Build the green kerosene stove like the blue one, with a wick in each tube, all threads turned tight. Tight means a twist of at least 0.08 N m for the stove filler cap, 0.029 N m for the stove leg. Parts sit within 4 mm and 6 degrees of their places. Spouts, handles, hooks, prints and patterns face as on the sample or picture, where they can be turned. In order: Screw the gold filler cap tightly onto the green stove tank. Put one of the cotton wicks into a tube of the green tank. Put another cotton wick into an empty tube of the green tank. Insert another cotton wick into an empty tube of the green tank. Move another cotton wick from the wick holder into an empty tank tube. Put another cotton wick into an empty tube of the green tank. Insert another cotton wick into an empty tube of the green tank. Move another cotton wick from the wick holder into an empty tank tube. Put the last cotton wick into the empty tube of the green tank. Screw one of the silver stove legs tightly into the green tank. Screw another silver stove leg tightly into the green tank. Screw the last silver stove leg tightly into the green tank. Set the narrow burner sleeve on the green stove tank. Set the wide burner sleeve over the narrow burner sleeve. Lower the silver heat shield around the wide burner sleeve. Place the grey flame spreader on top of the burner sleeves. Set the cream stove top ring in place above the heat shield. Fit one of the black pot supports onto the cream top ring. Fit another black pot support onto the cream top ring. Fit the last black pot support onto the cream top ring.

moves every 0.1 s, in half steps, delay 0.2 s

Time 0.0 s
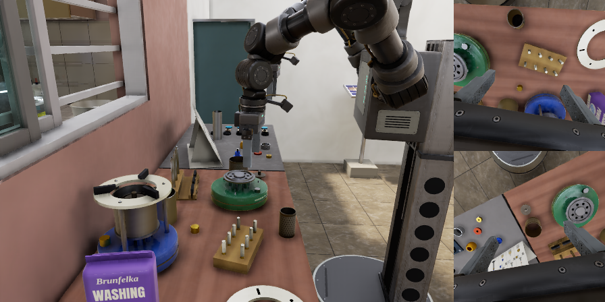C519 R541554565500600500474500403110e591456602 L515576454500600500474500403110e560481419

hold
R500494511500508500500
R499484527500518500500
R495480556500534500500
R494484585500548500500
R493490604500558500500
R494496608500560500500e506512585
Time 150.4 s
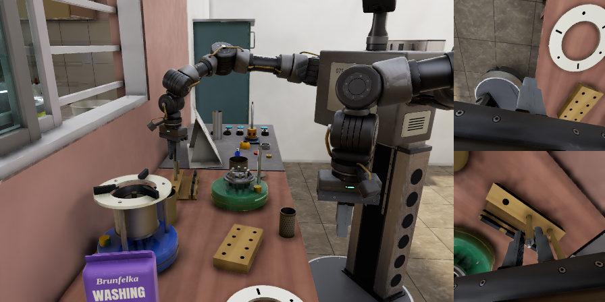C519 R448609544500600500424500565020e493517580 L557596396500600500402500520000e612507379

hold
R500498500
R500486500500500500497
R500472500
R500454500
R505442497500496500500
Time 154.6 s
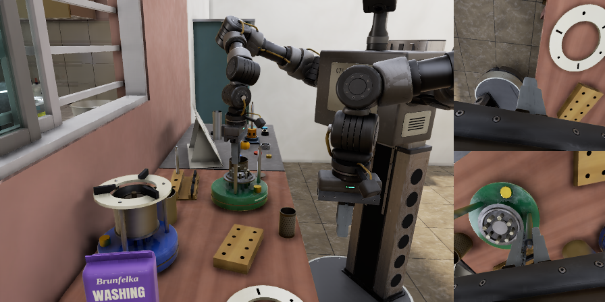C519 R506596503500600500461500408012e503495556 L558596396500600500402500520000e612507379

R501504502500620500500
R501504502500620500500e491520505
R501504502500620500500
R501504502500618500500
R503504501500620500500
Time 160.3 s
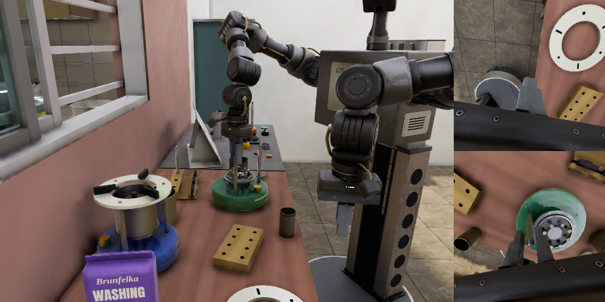C519 R506597503500600500437500578019e506492554 L558596396500600500402500520000e612507379

R500500500500380500500e498502504
R500498500500378500500
R500500500500378500500e498500501
R500500500500380500500e497504502
R501500502500380500500
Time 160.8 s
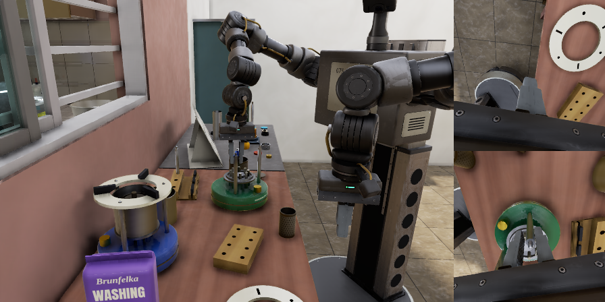C519 R506597503500600500402500479019e506492554 L558596396500600500402500520000e612507379

R500500500500380500500e499502503
R500498500500378500500
R500500500502380499491
R500498500500408500500
R501500502500456500500
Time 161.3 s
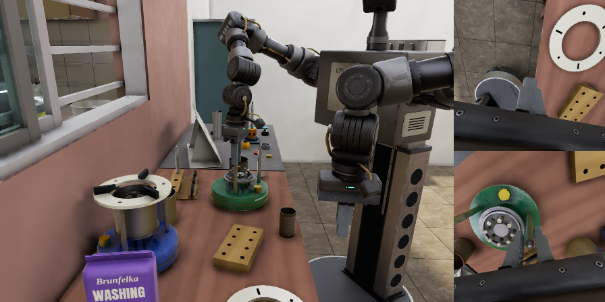C519 R506597503500600500474500403019e506492555 L558596396500600500402500520000e612507379

R500500500
hold
R500500500500532500500
R500500500500580500500
R500500500500612500500
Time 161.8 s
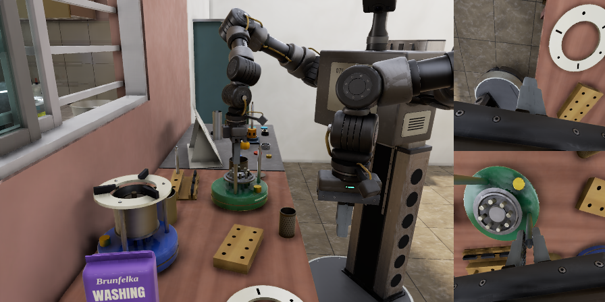C519 R506596503500600500515500401012e507490554 L558596396500600500402500520000e612507379

R500500500500622500500
R500500500500622500500
R500500500500624500500
R501500502500622500500e489518509
R501500502498622501500
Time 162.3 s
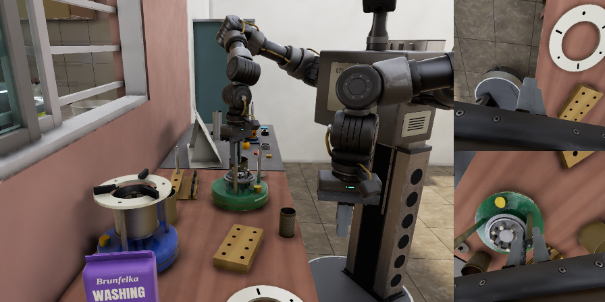C519 R506596502500600500430500428012e504495556 L558596396500600500402500520000e612507379

R501500502500622500500
R501500502500622500500
R503500501500624500500e492518507
R503500501500622500500
R503500501500622500500
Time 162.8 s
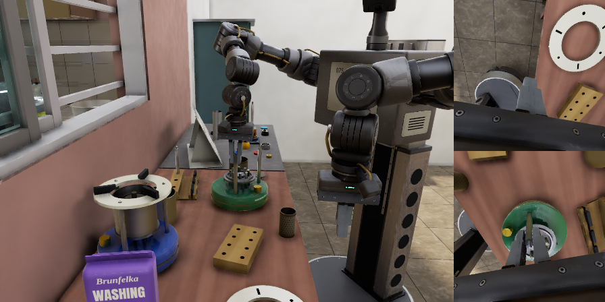C519 R505596502500600500405500531012e501501558 L557596396500600500402500520000e612507379

R503500501500622500500
R503500501498622501500e499498503
R503500501498624501500
R504500500500624500500e498504501
R504500500499622498500e502496499
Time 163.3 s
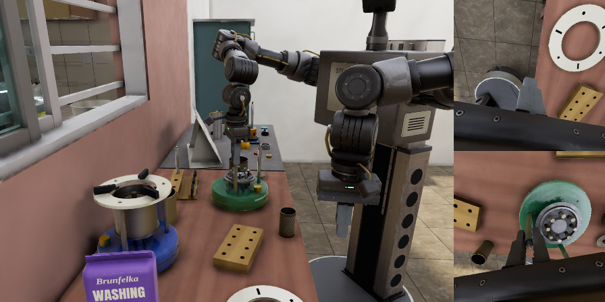C519 R505597503500600500485500599012e499505559 L557596396500600500402500520000e612507379

R504500500499622498500
R503500498500622500500e499504498
R503500498499622498500e502496496
R503500498499622498500
R503500498500622500500e501500497
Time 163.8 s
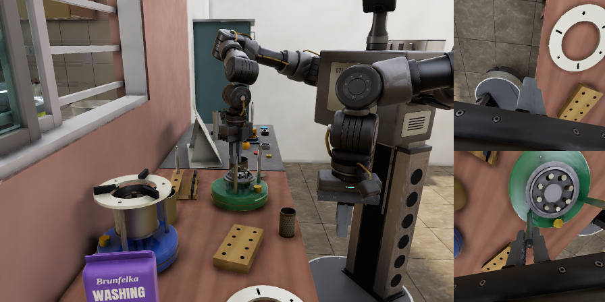C519 R505597503499600500582500557012e499505559 L557596396500600500402500520000e612507379

R502500499500622500500e502496499
R502500499500622500500
R502500499499622498500e495514503
R502500499499592498500
R502500499500544500500
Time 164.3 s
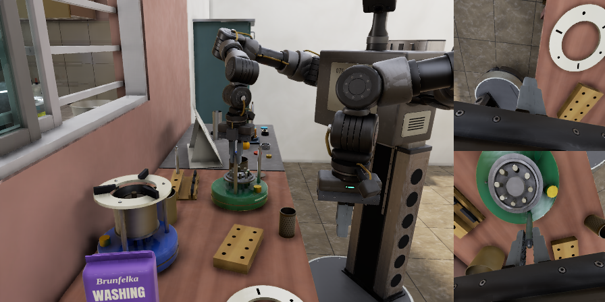C519 R506597503500600501588501452012e499505559 L558596396500600500402500520000e612507379

R502500499500512500500
hold
R499500498500500500507
hold
hold
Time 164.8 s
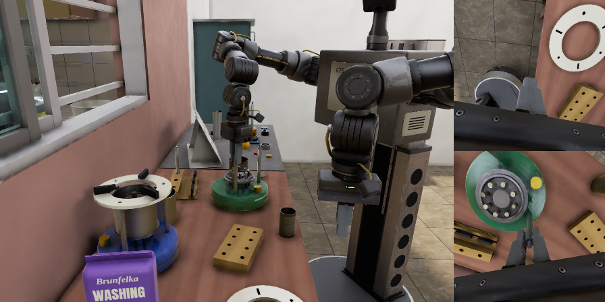C519 R506597503500600500560500420012e499507559 L558596396500600500402500520000e612507379

hold
R501500502
R501500502500468500500
R500500500500420500500
R500498500500388500500e506480499
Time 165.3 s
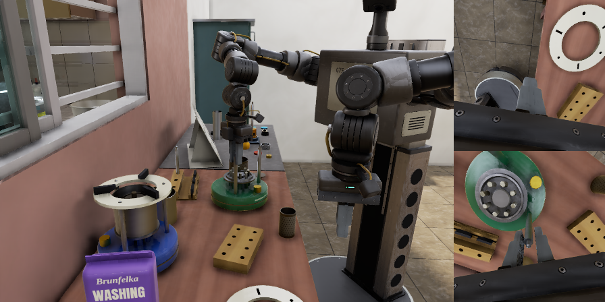C519 R506597503500600501561500420019e499507559 L558596396500600500402500520000e612507379

R501498502500380500500
R500500500500378500500e508478498
R500500500500378500500
R500500500500378500500e510474494
R500498500500378500500
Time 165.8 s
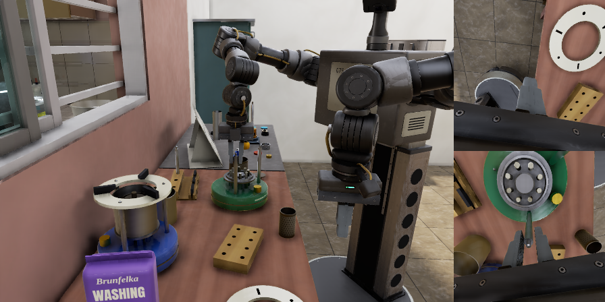C519 R506597503500600500600500500019e500503558 L558596396500600500402500520000e612507379

R501500502500378500500
R501500502500378500500
R500500500500376500500e512480488
R500500500500378500500
R500500500500378500500e514476489
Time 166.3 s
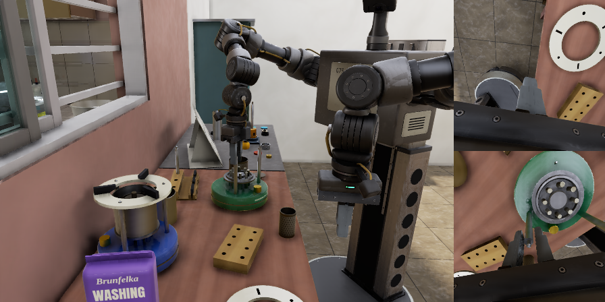C519 R506597503500600500544500590019e502497557 L558596396500600500402500520000e612507379

R500500500500378500500
R500498500500378500500e507488496
R501498502500378500500
R500500500500378500500e500496500
R500500500500378500500e497504502
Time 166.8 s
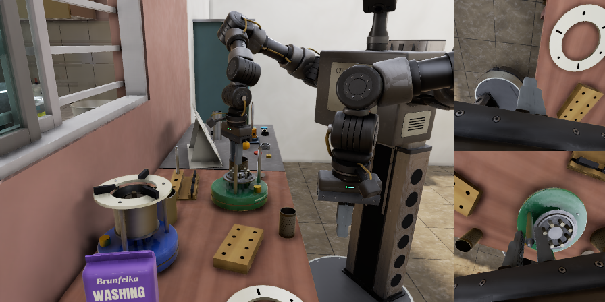C519 R506597503500600500439500579019e506492554 L558596396500600500402500520000e612507379

R500500500500378500500
R500500500500378500500e499502503
R500498500500378500500
R500500500500378500500e498502504
R500500500500376500500
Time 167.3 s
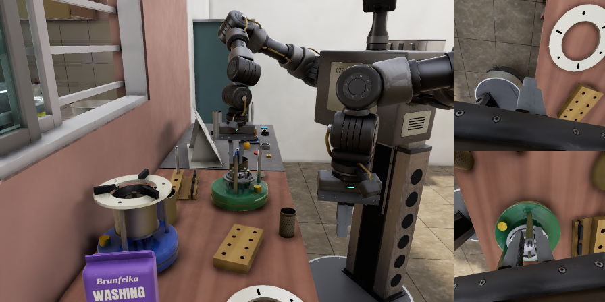C519 R506597503500600500402500481019e506492554 L558596396500600500402500520000e612507379

R501500502500378500500e498502501
R500498500500378500500e498502504
R500500500500378500491
R500500500500408500500
R501500502502456499500
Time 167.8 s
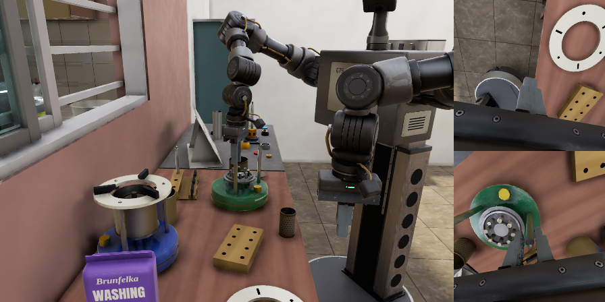C519 R506597503500600500473500404019e505492555 L558596396500600500402500520000e612507379

hold
R500500500500500500500
R500500500500532500497
R500500500500578500500
R500500500500612500500
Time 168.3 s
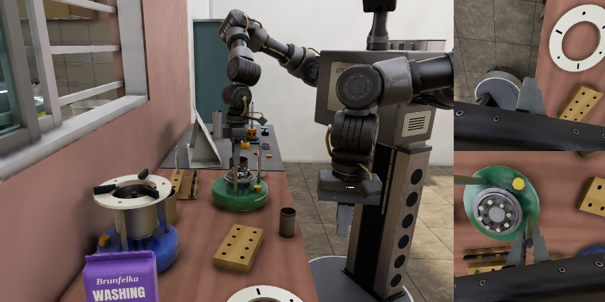C519 R506597503500600500515500401012e506491554 L558596396500600500402500520000e612507379

R500500500500622500500
R500500500500622500500e489518509
R501500502498622501500
R501500502500622500500
R500500500500622500500
